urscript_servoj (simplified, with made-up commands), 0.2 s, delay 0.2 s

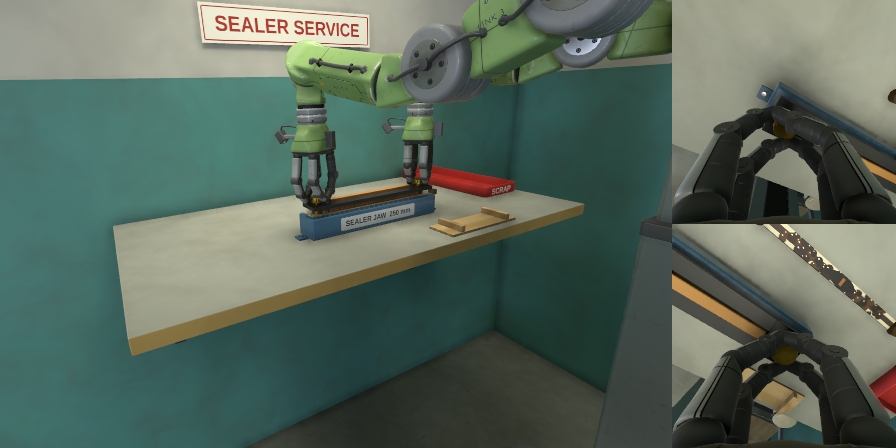R joints -26 -17 92 16 36 -111 115, 466 -10 85, 0 0 -100, 60 -80 0, 0, tips 20 -3 146, 18 3 144, -18 7 146, -18 -3 144. L joints 11 -28 83 45 136 125 -116, 461 271 87, 0 -1 -100, 49 -87 0, 0, tips 21 -6 141, 18 -13 148, -18 1 143, -18 8 146. Torso joints 809. Base. Camera -249 625 288, 83 -46 -32, -50 -87 -4
right: servoj([-0.4487, -0.3001, 1.6137, 0.2790, 0.6359, -1.9423, 2.0101])
right: rq_move(255)
right: set_thumb([0.020, -0.003, 0.146])
right: set_index([0.018, 0.003, 0.144])
right: set_middle([-0.018, 0.007, 0.146])
right: set_ring([-0.018, -0.003, 0.144])
left: servoj([0.1910, -0.4803, 1.4498, 0.7788, 2.3800, 2.1822, -2.0196])
left: rq_move(255)
left: set_thumb([0.021, -0.006, 0.141])
left: set_index([0.018, -0.013, 0.148])
left: set_middle([-0.018, 0.001, 0.143])
left: set_ring([-0.018, 0.008, 0.146])
set_torso([0.809])
set_base([0.000, 0.000, 0.0000])

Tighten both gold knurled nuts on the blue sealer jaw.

right: servoj([-0.4477, -0.2929, 1.6310, 0.2569, 0.6383, -1.9473, 2.1198])
right: set_thumb([0.018, 0.007, 0.140])
right: set_index([0.018, -0.009, 0.137])
right: set_middle([-0.018, -0.009, 0.137])
right: set_ring([-0.018, 0.009, 0.138])
left: servoj([0.1859, -0.4827, 1.4960, 0.7215, 2.3875, 2.1628, -2.5321])
left: set_thumb([0.019, -0.007, 0.141])
left: set_index([0.018, 0.011, 0.137])
left: set_middle([-0.018, 0.010, 0.137])
left: set_ring([-0.018, -0.009, 0.138])
set_torso([0.806])
set_base([0.000, 0.000, -0.0007])
